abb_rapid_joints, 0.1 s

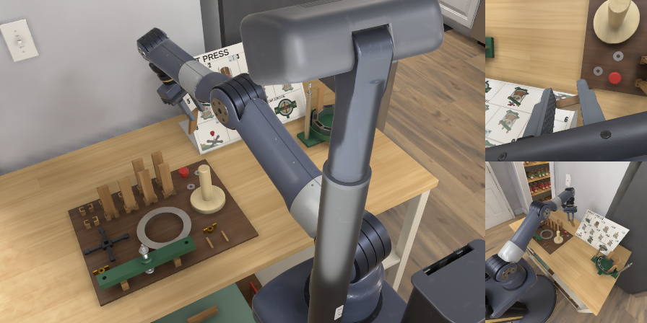R joints -11 70 17 -17 107 -12, 677 53 237, -19 -31 -93, -36 91 -23, 29. Torso joints 547. Base. Camera -340 419 1041, 65 -32 -68, -48 -88 -4
MoveAbsJ [-10.5,69.8,16.8,-16.5,107.1,-11.9], vmax, fine, tool0;
g_MoveTo 28.8;
Set_torso [546.5];
Set_base [0.0,0.0,0.0];

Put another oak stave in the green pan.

MoveAbsJ [-2.6,66.8,20.5,-7.0,106.9,4.1], vmax, fine, tool0;
g_MoveTo 17.9;
